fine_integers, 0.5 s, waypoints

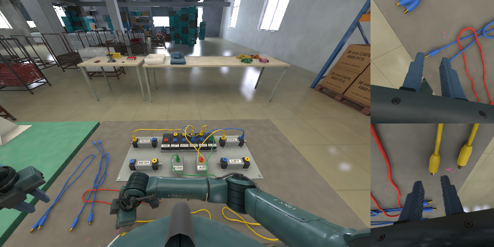R 255 232 36, -14 48 -87, -96 -28 0, 26. L 269 450 152, -1 0 -100, 77 -64 -1, 24. Base. Head -2 39. Camera 115 -2 585, 78 -2 -63, -3 -100 0
25460,23241,3603,-22101,16602,5924,2596,26905,45014,15162,-28395,-13351,60,2410,0,0,0,-289,6823

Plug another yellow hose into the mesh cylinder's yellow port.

25038,20884,2842,-20690,15438,8095,2852,26904,44998,15155,-28394,-13349,62,2410,-4,0,-1,-276,6823
